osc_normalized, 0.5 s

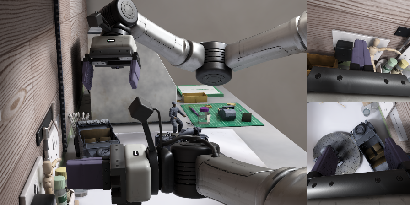R 580 -240 202, 14 61 -78, 96 -26 -4, 94. L 633 122 136, 100 0 0, 0 -100 2, 0. Camera 577 713 380, -9 -97 -23, -99 10 -1

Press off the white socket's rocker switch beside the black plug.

[0.000, 0.000, 0.000, 0.000, 0.000, 0.000, -1.00, 0.234, 0.007, 0.006, 0.000, 0.000, 0.000, 0.97]
